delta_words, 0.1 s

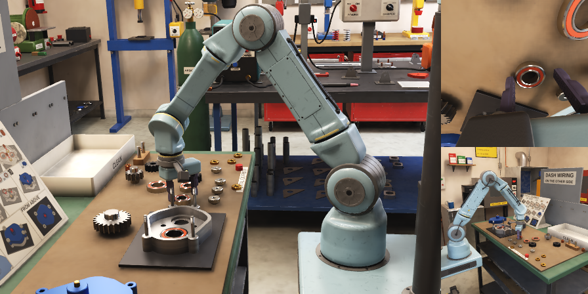R -138 530 1285, 0 100 0, 81 0 58, 59. Base. Camera 563, -1 30 95, 100 3 0

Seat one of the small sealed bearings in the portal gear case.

R right 2 down 3
